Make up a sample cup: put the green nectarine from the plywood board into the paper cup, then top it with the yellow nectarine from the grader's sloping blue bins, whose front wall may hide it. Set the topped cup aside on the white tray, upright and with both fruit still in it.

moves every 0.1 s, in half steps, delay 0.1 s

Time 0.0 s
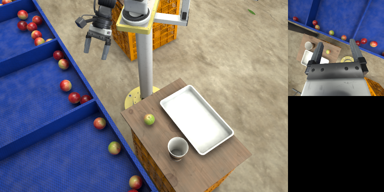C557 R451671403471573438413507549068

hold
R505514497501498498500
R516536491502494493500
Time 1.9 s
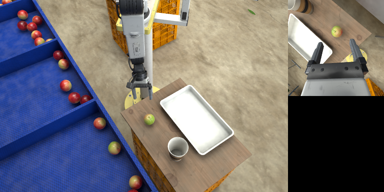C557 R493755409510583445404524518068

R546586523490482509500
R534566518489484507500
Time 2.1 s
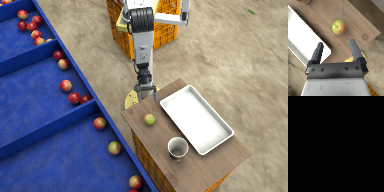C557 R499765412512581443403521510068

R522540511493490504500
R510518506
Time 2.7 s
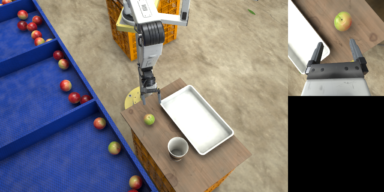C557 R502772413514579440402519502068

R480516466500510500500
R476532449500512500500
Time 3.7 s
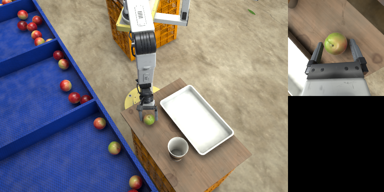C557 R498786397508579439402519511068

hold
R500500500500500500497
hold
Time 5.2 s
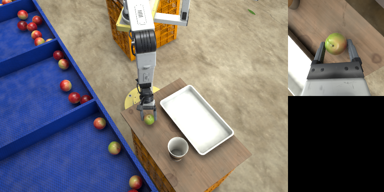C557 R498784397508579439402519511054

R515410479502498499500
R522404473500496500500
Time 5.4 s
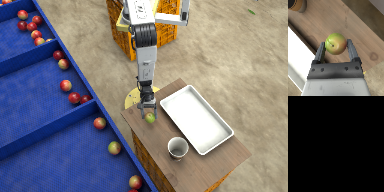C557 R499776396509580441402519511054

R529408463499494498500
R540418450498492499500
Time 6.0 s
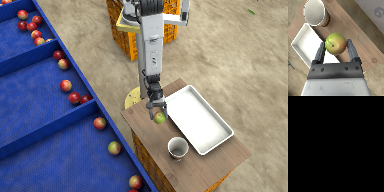C557 R511752380514579441402520504054

R565498418501492498500
R562500421502494499500
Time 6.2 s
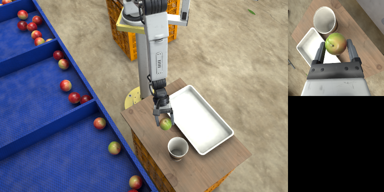C557 R518751371516579441402521501054

R552500432502494499500
R540500448
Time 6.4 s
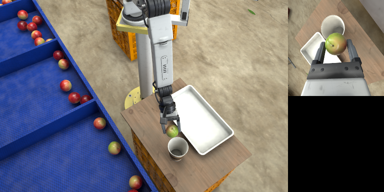C557 R525751363518580442402521499054

R525500468
R511500487
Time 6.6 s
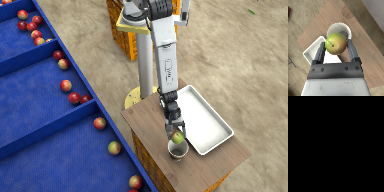C557 R529751357519580443402521497054

hold
hold
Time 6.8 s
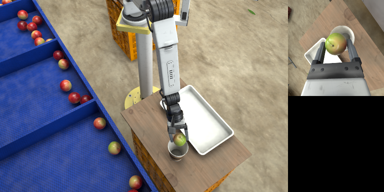C557 R531751355519580443402521497054

hold
R500518494
R498538486
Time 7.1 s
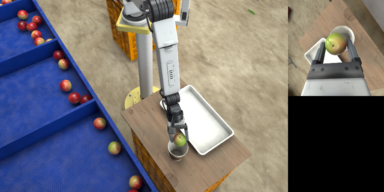C557 R531751355519580443402521497054

R499548488
R500544494
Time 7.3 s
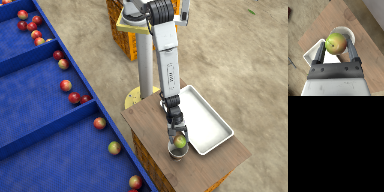C557 R530755354519580443402521497054

R501538498
R500530500
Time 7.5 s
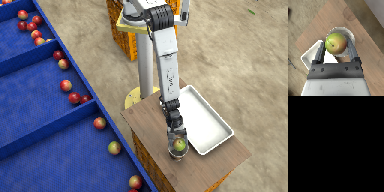C557 R530760353519580443402521497054

R500518500
R500506500
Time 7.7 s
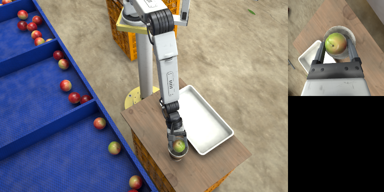C557 R530763353519580443402521497054

hold
hold
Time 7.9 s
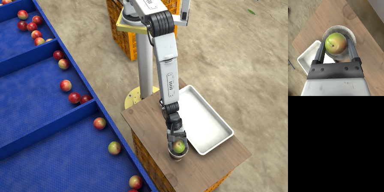C557 R530764353519580443402521497054

R500500500500500500505
hold
hold
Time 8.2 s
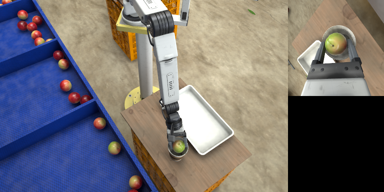C557 R531764353519580443402521497059

hold
R498490501
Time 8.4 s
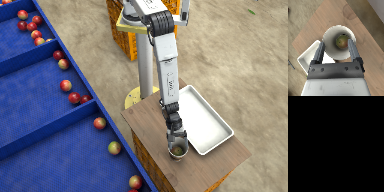C557 R531764353519580443402521497059

R500472500498500501500
R494450500498502501500
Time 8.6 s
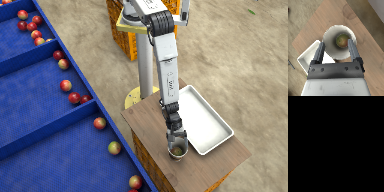C557 R530764353519580443402521497059

R485432500501504502500
R457434501509512502500
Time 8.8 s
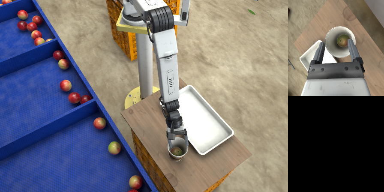C557 R530759353519579442402521498059

R419454507523524502500
R389476511535534501500
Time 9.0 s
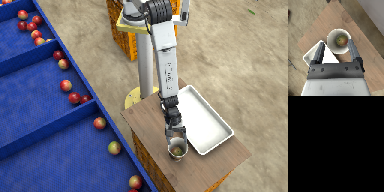C557 R526751353516581443402521502059

R379488512539538498500
R378492510538538494500
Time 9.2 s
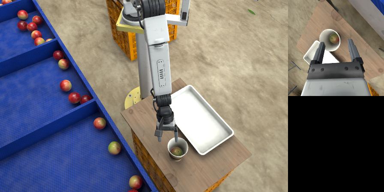C557 R515748354510587452403519516059

R381490511537538490500
R381490511535538484500
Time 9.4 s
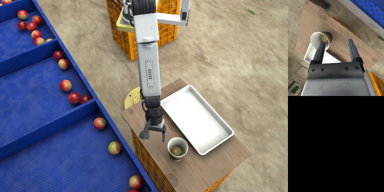C557 R503747355506593464407518531059

R383488511534538480500
R385492510531538477500
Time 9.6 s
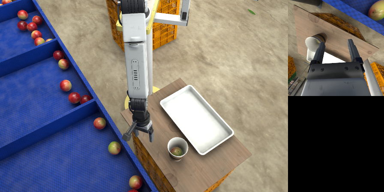C557 R490746357507597475413518546059

R389494509528538474500
R393510510525534470500
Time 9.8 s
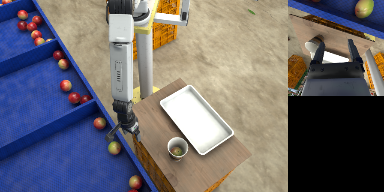C557 R478745358512598485422519560059

R399534509522530467500
R415560506519526470500
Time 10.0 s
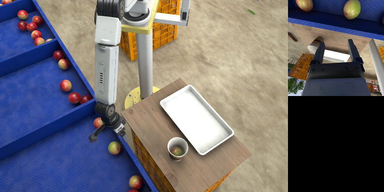C557 R466746359521597492433521571059

R433580506514520475500
R454580504507514481500
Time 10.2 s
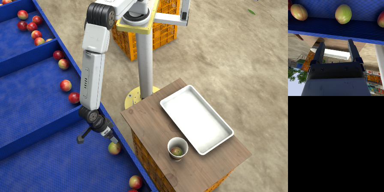C557 R457751360532595496443523579059

R468562503503510487500
R481538499502506491500
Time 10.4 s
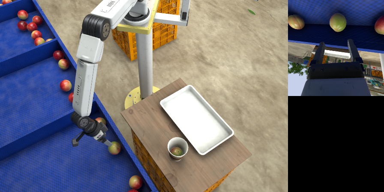C557 R452760360539592497449524583059

hold
R498504501
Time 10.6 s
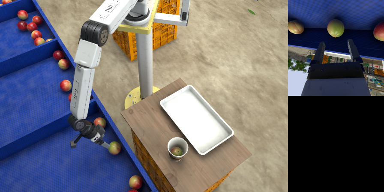C557 R449765360542591497452525584059

hold
hold
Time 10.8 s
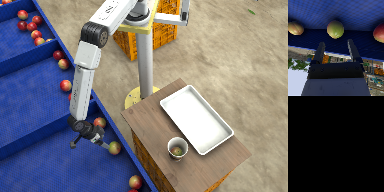C557 R449765360543590497452525584059

R508516498500500500509
R515534496
